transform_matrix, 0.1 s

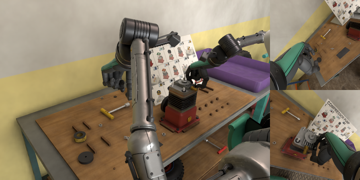R 452 -37 179, 2 0 -100, 99 -10 2, 12, tips 17 28 107, 18 66 108, 6 43 71, -10 41 63, -22 40 55. L 415 349 284, 0 0 -100, -98 21 0, 12, tips 17 -28 106, 18 -66 108, 6 -44 74, -10 -40 66, -22 -39 59. Base. Camera -16 669 578, 68 -57 -46, -64 -77 1
right matrix: 0.098 0.995 0.021 0.452 0.995 -0.098 0.005 -0.037 0.007 0.021 -1.000 0.179; gripper: 0.012; thumb: 0.017 0.028 0.107; index: 0.018 0.066 0.108; middle: 0.006 0.043 0.071; ring: -0.010 0.041 0.063; little: -0.022 0.040 0.055
left matrix: -0.213 -0.977 0.004 0.415 -0.977 0.213 0.003 0.349 -0.004 -0.003 -1.000 0.284; gripper: 0.012; thumb: 0.017 -0.028 0.106; index: 0.018 -0.066 0.108; middle: 0.006 -0.044 0.074; ring: -0.010 -0.040 0.066; little: -0.022 -0.039 0.059
base: 0.000 0.000 0.000

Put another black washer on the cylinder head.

right middle: 0.006 0.043 0.074; ring: -0.010 0.041 0.065; little: -0.021 0.039 0.058
left thumb: 0.017 -0.027 0.106; middle: 0.006 -0.044 0.073; ring: -0.010 -0.040 0.065
